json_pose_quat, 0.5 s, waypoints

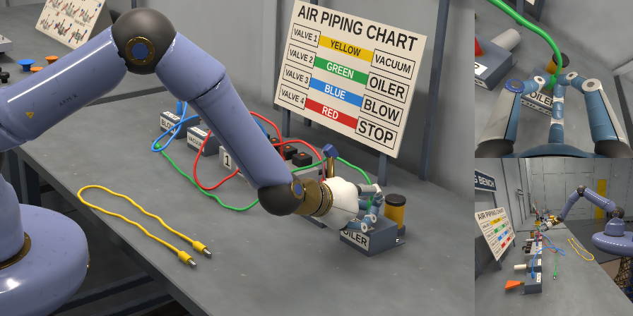R 738 35 76, 79 46 -41, 49 -87 -4, 9, tips 0 -15 146, 13 6 144, 3 8 141. Base. Camera 273 -1147 714, 17 90 -40, 98 -18 1
{"arm": {"position": [0.738, 0.035, 0.076], "rotation": [0.155, -0.815, -0.202, -0.520], "gripper": 0.009, "thumb": [0.000, -0.015, 0.146], "index": [0.013, 0.006, 0.144], "middle": [0.003, 0.008, 0.141]}, "base": [0.000, 0.000, 0.000]}

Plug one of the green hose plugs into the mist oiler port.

{"arm": {"position": [0.739, 0.035, 0.064], "rotation": [0.151, -0.821, -0.203, -0.512], "gripper": 0.032, "thumb": [0.000, 0.018, 0.123], "index": [-0.022, -0.013, 0.114], "middle": [0.025, -0.015, 0.113]}}
